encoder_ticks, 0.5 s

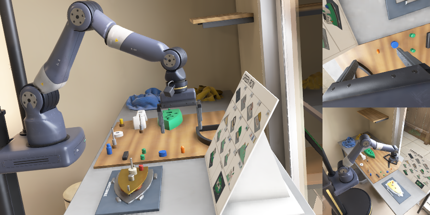R joints 21 48 66 0 66 70, 570 -193 901, -1 0 -100, -100 0 1, 110. Torso joints 467. Base. Camera 591 -1496 1269, -6 97 -22, 99 3 -12
2283,2595,2797,2045,2804,2840,110,467,0,0,2048

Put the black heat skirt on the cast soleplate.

2165,2687,2652,2049,2856,2956,110,467,0,0,2048
